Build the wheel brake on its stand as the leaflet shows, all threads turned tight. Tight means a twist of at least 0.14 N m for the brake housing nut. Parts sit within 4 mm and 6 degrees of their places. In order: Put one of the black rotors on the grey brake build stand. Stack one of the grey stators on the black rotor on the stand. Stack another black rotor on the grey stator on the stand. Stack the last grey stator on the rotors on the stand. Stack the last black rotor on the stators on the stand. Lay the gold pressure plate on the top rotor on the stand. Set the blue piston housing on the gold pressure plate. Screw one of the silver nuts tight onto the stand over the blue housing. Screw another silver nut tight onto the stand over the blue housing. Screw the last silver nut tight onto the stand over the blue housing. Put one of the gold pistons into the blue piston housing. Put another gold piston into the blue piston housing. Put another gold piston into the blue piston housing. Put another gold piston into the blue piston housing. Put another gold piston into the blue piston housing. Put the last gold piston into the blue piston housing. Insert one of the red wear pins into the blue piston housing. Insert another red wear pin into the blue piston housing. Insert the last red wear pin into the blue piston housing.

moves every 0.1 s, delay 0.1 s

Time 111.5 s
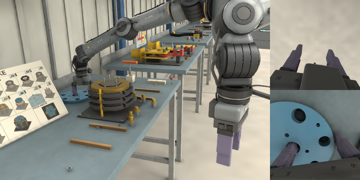C519 R416634606500600499599500483094e485534575 L550587376500600500554500584064e618495396

hold
hold
hold
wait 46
R500497499 L500498500
R500491499e500492499 L500491500e500491500
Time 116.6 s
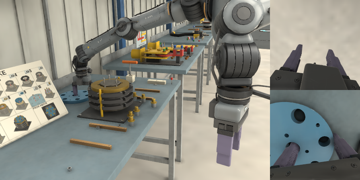C519 R416634606499600499599500483085e485534575 L550588376500600500554500584064e618495396

R499481501e500483499 L499482500e500481500
R495472502e499473502 L498476500e500476500
R493468504e498467505 L498475502e500476500
R494470503e498468506 L498476501e500477500
R496475502e499473504 L499479500e500480500
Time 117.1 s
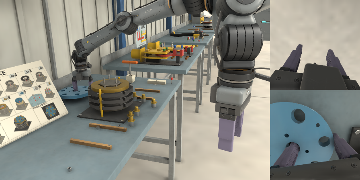C519 R417623605501600499598498483085e485522575 L550576376500600500554500584064e618483396

R497480501e500478502 L499483500e500482500
R496485502e501483501 L499488500e499485500
R495492502e501491502
Re500495503
hold
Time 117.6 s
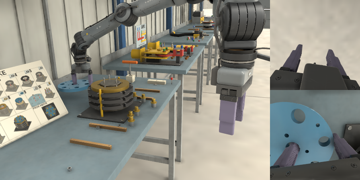C519 R417616605502600499598498483085e485517574 L550569376500600500554500584064e618477396

hold
hold
hold
hold
R498484499501499502500
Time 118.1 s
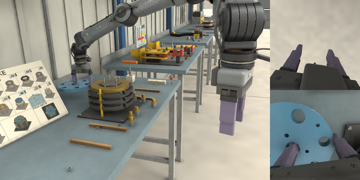C519 R417617605502600499599498483085e485517574 L551569376500600500554500584064e618477396

R502470497501497502500
R506458495500496503500
R512452492499496502500
R517451487499495501500
R521455483499494501500
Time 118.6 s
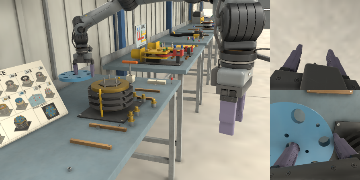C519 R422599602501600500599499489085e488499587 L550569376500600500554500584064e618477396

R527465478499494502500
R533476474500494502500
R537486470500495502500
R538491468499495502500
R539493468499495502500
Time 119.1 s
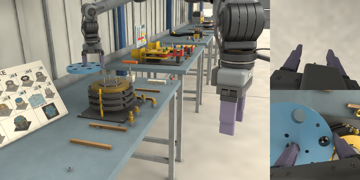C519 R440586588500600501600500499085e504490607 L550569376500600500554500584064e618477396

R539493469499495502500e519488515
R539493469499495501500e515488511
R539493469499494501500e513494509
R539493468499494502500e513498510
R537493470499495502500e509500506
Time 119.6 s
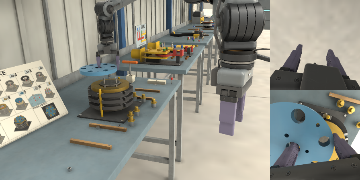C519 R464584570500600500600500509085e514486615 L550569376500600500554500584064e618477396

R530494475500496502500
R521495482500497502500
R511495490
hold
hold
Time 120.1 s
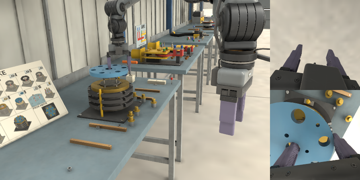C519 R475584561500600501599500514085e514486615 L550569376500600500554500584064e618477396

hold
hold
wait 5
R499503500
R500510500499501502500
R500509500
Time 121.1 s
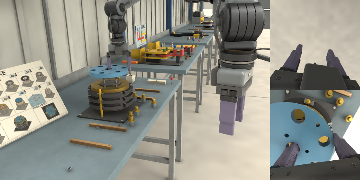C519 R475585561500600500599500514085e514486615 L550569376500600500554500584064e618477396

R499505501
R497503500
R498502500
hold
hold
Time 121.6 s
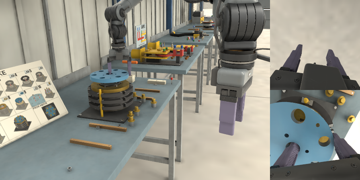C519 R475590561500600500599500513085e512486614 L550569376500600500554500584064e618477396

R498496500
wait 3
R498504501
R499512501
R499512501
R498506500500500503500
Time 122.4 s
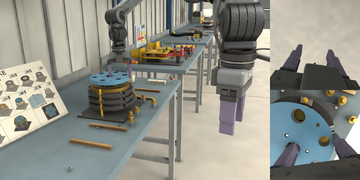C519 R475595561500600500599500513085e510487613 L550569376500600500554500584064e618477396

R498501500
hold
hold
hold
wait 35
R499500500500500500500
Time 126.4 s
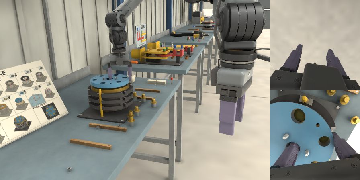C519 R475596561499600500599501513085e510487613 L550569376500600500554500584064e618477396

hold
hold
hold
hold
hold
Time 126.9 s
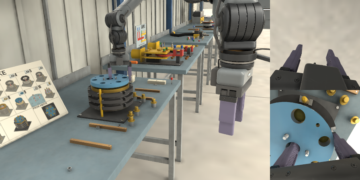C519 R475596561500600500599500513085e510487613 L550569376500600500554500584064e618477396

hold
hold
R499500500500500500510
hold
hold
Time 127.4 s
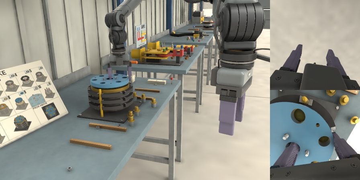C519 R475596561500600500599500513085e510487613 L550569376500600500554500584064e618477396

hold
hold
hold
R501499500500500500460
R500488499500499502460
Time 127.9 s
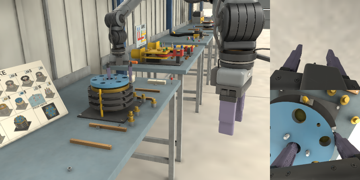C519 R475596561500600500599500513094e510487612 L550569376500600500554500584064e618477396

R499477497500498502460
R497479485500494501500
R495487469500489500500
R493494456500486500460
R491499450500484500500
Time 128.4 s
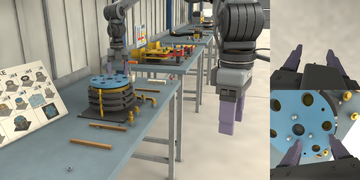C519 R473588552498600499597502525061e508487611 L550569376500600500554500584064e618477396

R491503449501483500500
R491506450501482500500
R492513452500482500500
R492521456500482500500
R493529460500482500500
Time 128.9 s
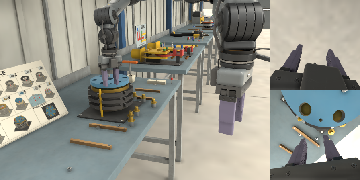C519 R466594522498600500581502559043e487496587 L550569376500600500554500584064e618477396

R494535464500483500500
R495538466500483500500e486517457
R494539467500483500500e489517457
R494537468500484500500e493519459
R495536471500485500500e496518461
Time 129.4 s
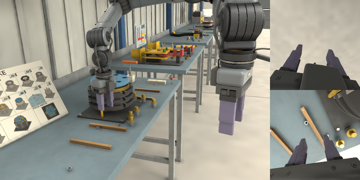C519 R462614503499600500557500582043e479506563 L550569376500600500554500584064e618477396

R496528477500488500500
R497518484500492500500
R499510493500496500500
hold
hold
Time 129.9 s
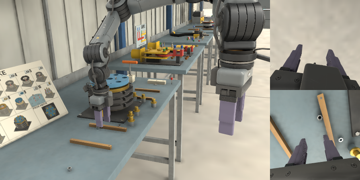C519 R461624495500600500546500589043e478511553 L550569376500600500554500584064e618477396

hold
R500499499 L500499500
R500495499e500495500 L500495500e500496500
R500488500e500487500 L500488500e500488500
R499480500e500480501 L500481500e500481500
R499476500e500478501 L500477500e500478500
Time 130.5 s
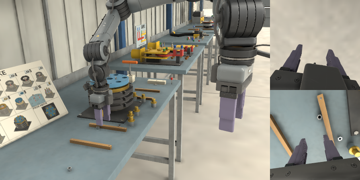C519 R461621495500600500546500589043e478508553 L550566376500600500554500584064e618475396

R500476500e500478501 L500476500e500477500
R500480500e500479500 L500479500e500479500
R500487500e500484499 L500486500e499484500
Re500492498
hold
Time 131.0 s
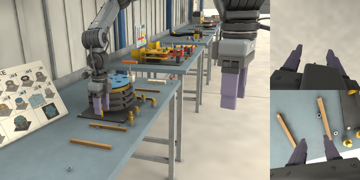C519 R460609495500600500546500589043e478496552 L550555376500600500554500584064e618463396

hold
hold
R500499500
B501500500
B508503500
B521507500
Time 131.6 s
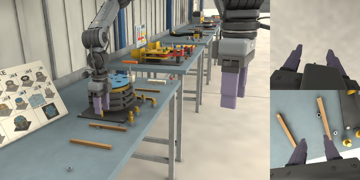C519 R461609495500600500546500589043e478496552 L550555376500600500554500584064e618463396

B534511500
B544514499
B552516499
B556518499
B555518500
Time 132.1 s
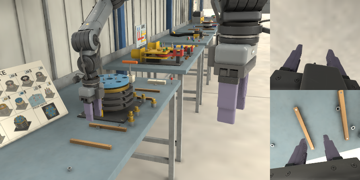C519 R453609473500600500546500589043e469496527 L542555354500600500554500584064e608463370

B551516500
B544514500
B534511499
B521507499
B508503500
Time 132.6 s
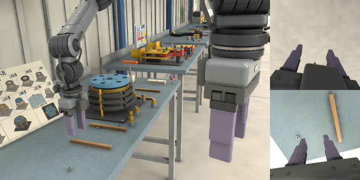C519 R444609449500600500546500589043e462496507 L533555330500600500554500584064e601463351

hold
hold
hold
hold
hold
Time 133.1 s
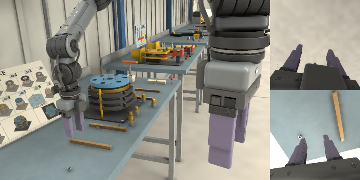C519 R444609448500600500546500589043e461496505 L533555329500600500554500584064e601463349

hold
R499506494500498500500
R498512488500495500500
R498519481500492500500
R497524477500490500500
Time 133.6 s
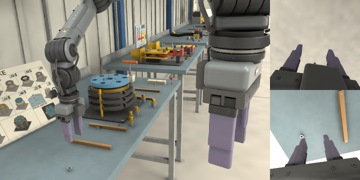C519 R443614443500600500540500592043e462500499 L533555329500600500554500584064e601463349

R497525475500489500500
R496524476500490500500
R497519481500492500500
R498513487500494500500
R499506494
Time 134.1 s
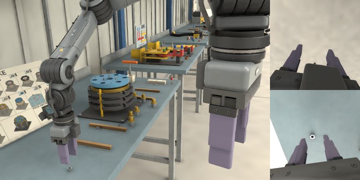C519 R441626432500600500523500597043e466508482 L533555329500600500554500584064e601463349

hold
hold
R499500500
hold
R500505500500500500480
